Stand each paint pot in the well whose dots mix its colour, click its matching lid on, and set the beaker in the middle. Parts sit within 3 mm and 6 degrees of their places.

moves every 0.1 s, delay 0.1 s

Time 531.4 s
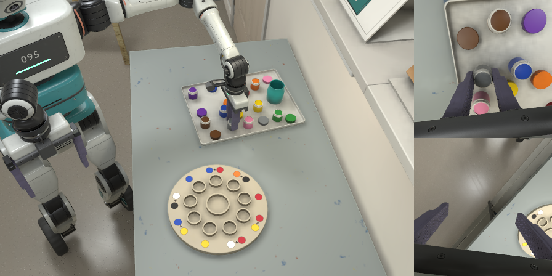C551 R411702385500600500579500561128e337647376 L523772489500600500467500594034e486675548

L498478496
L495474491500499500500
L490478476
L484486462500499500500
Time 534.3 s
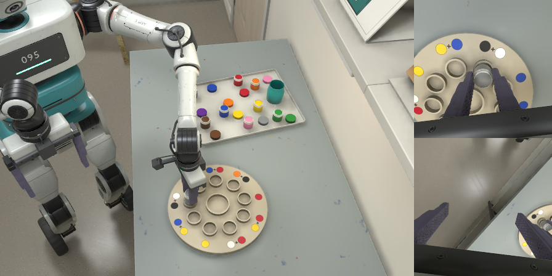C551 R411702385500600500579500561128e337647377 L487765409500600500457500590034e481674481

L500509500
L500508500
L500506500500500500510
L500503500500500500509
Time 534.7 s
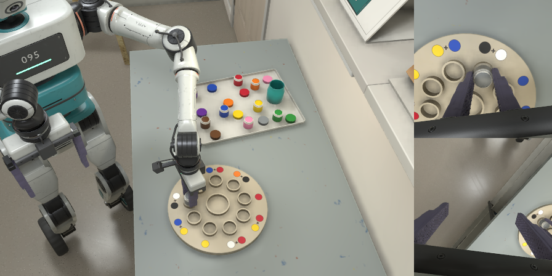C551 R411702385500600500579500561128e337647377 L487769409500600500457500590034e481677480

hold
hold
hold
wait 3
L500493500
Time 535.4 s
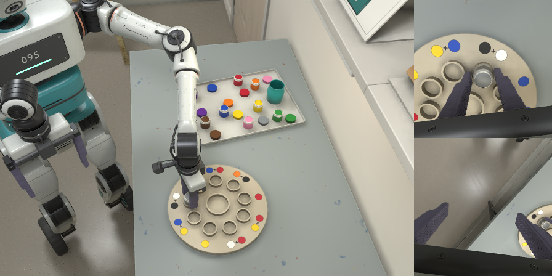C551 R411702385500600500579500561128e337647377 L487769409500600500457500590043e481677480

L500485500
L500477502500499500500e502485505
L501473507500499500503e504481510
L503478523500498502500
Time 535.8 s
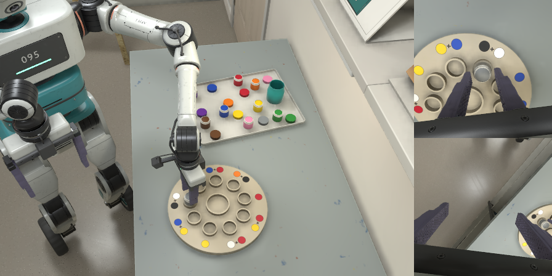C551 R411702385500600500579500561128e337647377 L487761410500600500457500590043e482673482

L504486538499497503500
L506494548498497503500
L506500552498497504500
L506502553499496504500
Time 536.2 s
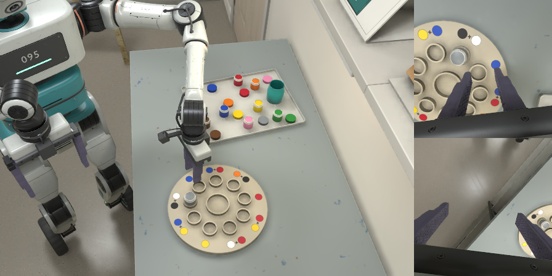C551 R411702385500600500579500561128e337647376 L490756427497600497453501588043e488668498

L506502553499496504500
L506502553499496504500
L506502553498496504500
L507502553498496503500e492506554
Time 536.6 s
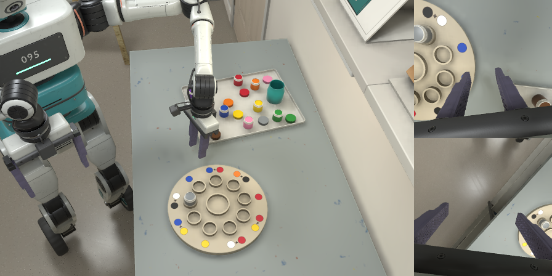C551 R411702385500600500579500561128e337647376 L493757451491599494448500585046e491670524

L507502553499496503500
L506502552499496504500
L506503552499496504500
L506505548498497503500
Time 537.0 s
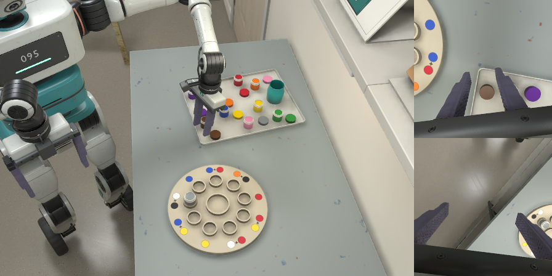C551 R411702385500600500579500561128e337647376 L496758474486599490442500582046e486673548

L505509542499497502500
L503516529500498502500
L501520515
L501518506
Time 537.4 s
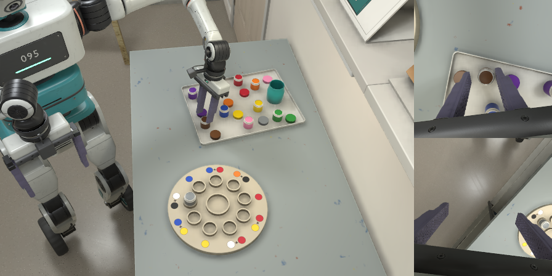C551 R411702385500600500579500561128e337647376 L498763490484598487439500580046e478678563

L501512502
hold
hold
L500500499
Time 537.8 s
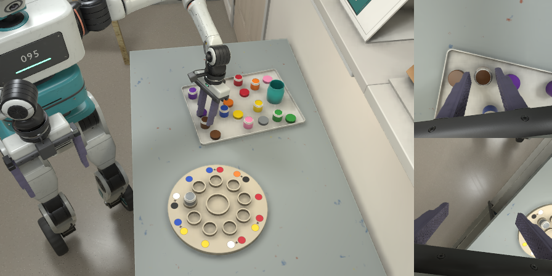C551 R411702385500600500579500561128e337647376 L498767491484598488439500580046e478678563

hold
L500501500
L500505500
L500509500
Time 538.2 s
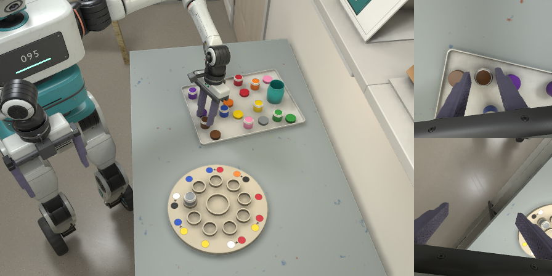C551 R411702385500600500579500561128e337647376 L498768490484598488439500580046e478678563

L500510500
L500508500
L500504500499499500500
hold
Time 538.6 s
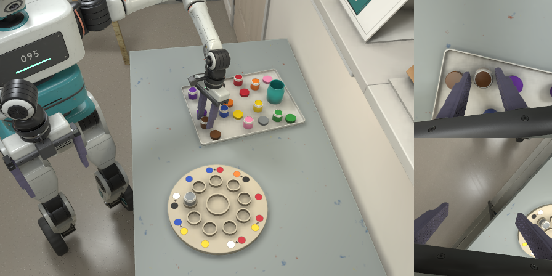C551 R411702385500600500579500561128e337647376 L498772490484598487439500579046e479678562

L500500500500500500500
L500500499500500500483
hold
hold
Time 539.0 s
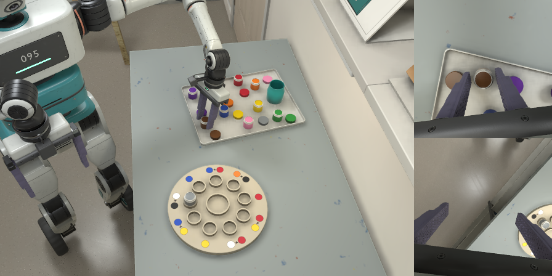C551 R411702385500600500579500561128e337647376 L498772490484598487439500579046e479678562

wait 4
L500500500500500500494
hold
hold
L500494500
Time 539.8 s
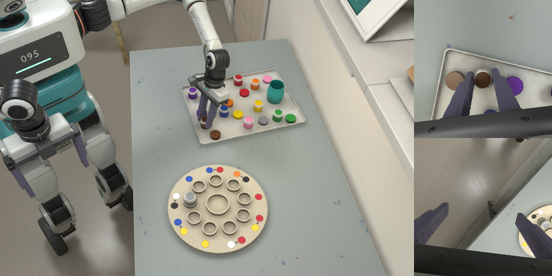C551 R411702385500600500579500561128e337647376 L498772490484598487439500579034e479678562

L501487500
L502480495500499500500
L503476489500497500500
L508480476500493500500
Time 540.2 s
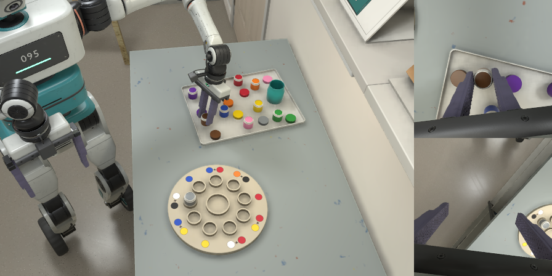C551 R411702385500600500579500561128e337647376 L499764488484598487437500578034e479678562

L513488464500489500500
Re500500501 L516493456501486500500e520489463
L518494452500485500500e519488459
L519494451499484500500e516490458
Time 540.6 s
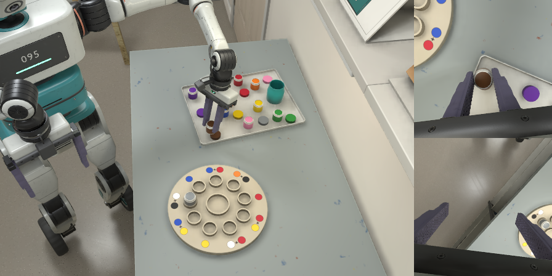C551 R411702385500600500579500561128e337647376 L505760472486598485425499566034e485675552

L517495451499484500500e513491457
L517495451500485499500
L518495451500485499500
L518495452499485499500
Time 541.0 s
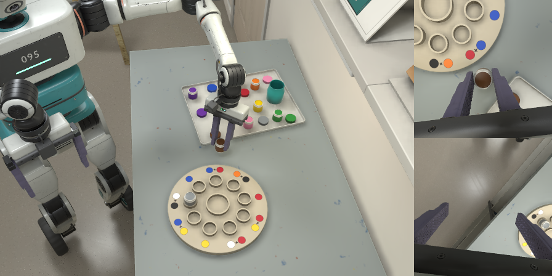C551 R411702385500600500579500561128e337646377 L513757448490598482410499544034e491671526

L517495453499485499500
L516496456499486499500
L514499461500487499500
L511506471500491499500
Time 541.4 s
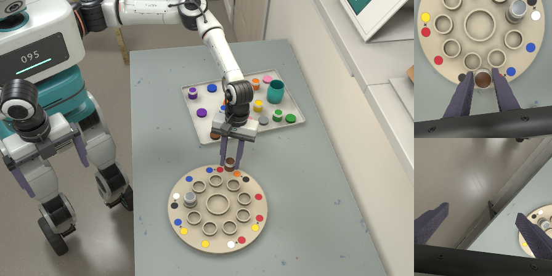C551 R411702385500600500579500561128e337646377 L519756428495598480403499524034e490672507

L507512481499494499500
L504513491
L502509498500499500500
L501504500
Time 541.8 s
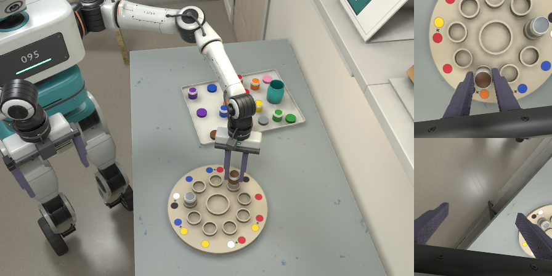C551 R411702385500600500579500561128e337646377 L521760423496598480402500518034e489674501

hold
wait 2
L500500500
L500502500
L500504500
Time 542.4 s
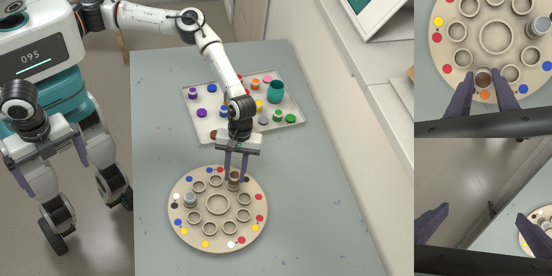C551 R411702385500600500579500561128e337647377 L521761423496598480402500518034e489675500

L500507500
L500509500
L500510500
L500510500
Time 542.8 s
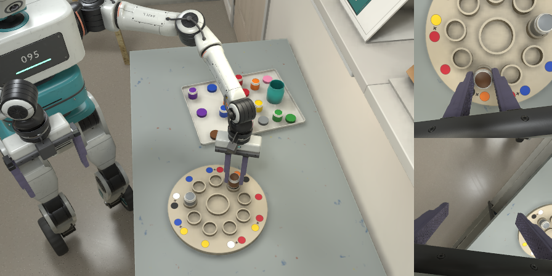C551 R411702385500600500579500561128e337647377 L521765423496598480402500518034e489677500

L500509500
L500506500e500499497
L500503500500500500510
L500501500500500500509
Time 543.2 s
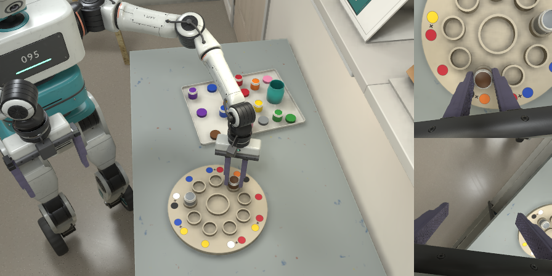C551 R411702385500600500579500561128e337647377 L521768423496598480402500518034e489678499

hold
hold
hold
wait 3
L500494500
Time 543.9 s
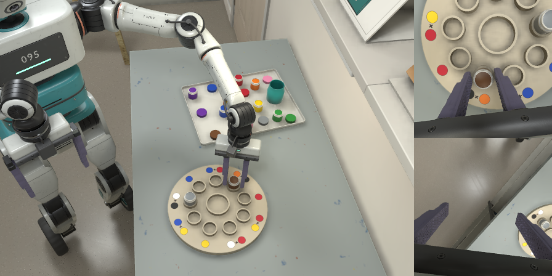C551 R411702385500600500579500561128e337647377 L521768423496598480402500518043e489678498

L500486500
L500477502
L499473507500499500503
L498478522501497500500
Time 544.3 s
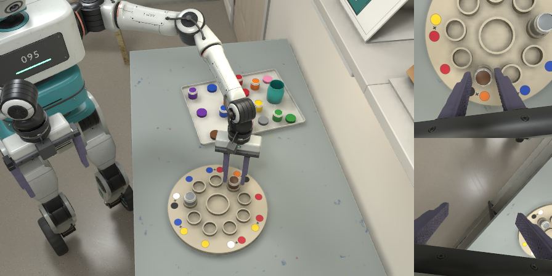C551 R411702385500600500579500561128e337647377 L521761424496598480402500518043e489673502

L497487537503496500500
L497495548504495500500
L496500552504495500500
L495503554504494500500
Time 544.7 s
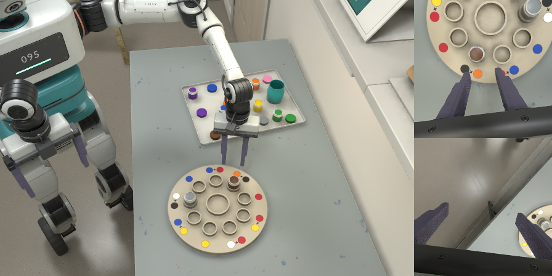C551 R411702385500600500579500561128e337647377 L521756438498598483401500512046e491669515

L495503554505494500500
L495503554505494501500
L496503554504494501500
L496503555504494500500
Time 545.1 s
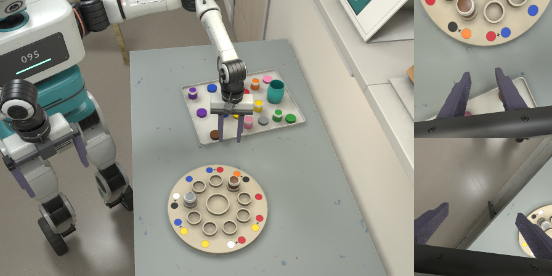C551 R411702385500600500579500561128e337647377 L519757462500599489400500503046e490669535

L496503555505494500500
L496503554505494501500
L496503553505494501500
L496506548504495501500
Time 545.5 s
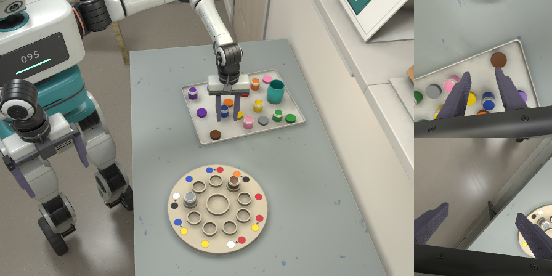C551 R411702385500600500579500561128e337647377 L518758486501600495400500494046e483674555

L497510542503496501500
L498517528503497501500
L499521514
L500517505
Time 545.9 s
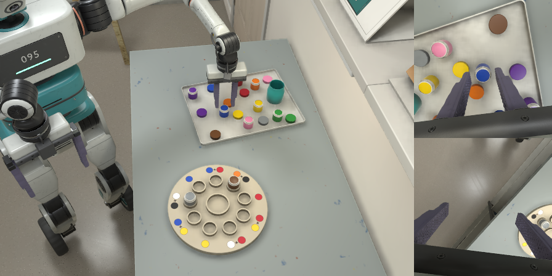C551 R411702385500600500579500561128e337647377 L517764504500600499401500487046e476679566

L500511501
L500505500
hold
hold
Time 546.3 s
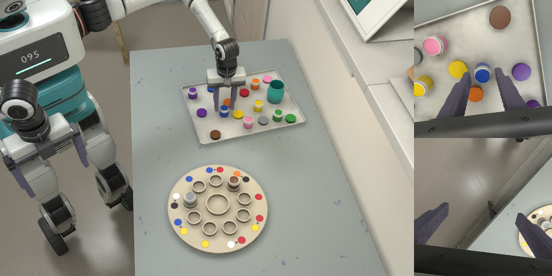C551 R411702385500600500579500561128e337647377 L517768505500600500401500487046e477679565

L500505500
L500509500
L500510500
L500508500
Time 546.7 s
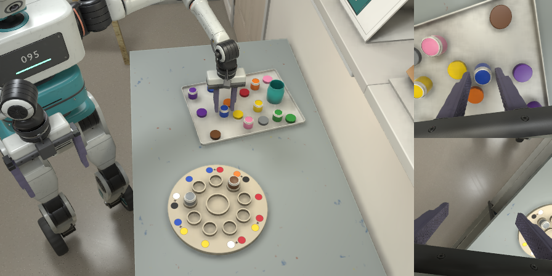C551 R411702385500600500579500561128e337647377 L517770505500600500401500487046e477679565

hold
hold
L500500500500500499484
hold
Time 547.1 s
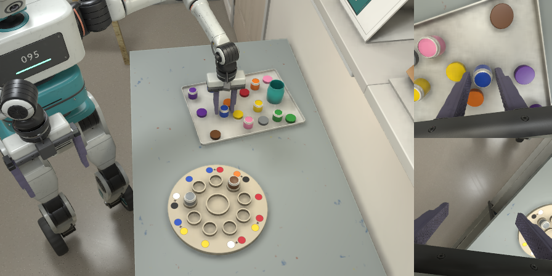C551 R411702385500600500579500561128e337647377 L517772505500600500401500487046e478679564

hold
hold
hold
hold
L500500500500500500493
L500500500500500500504
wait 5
L500494500
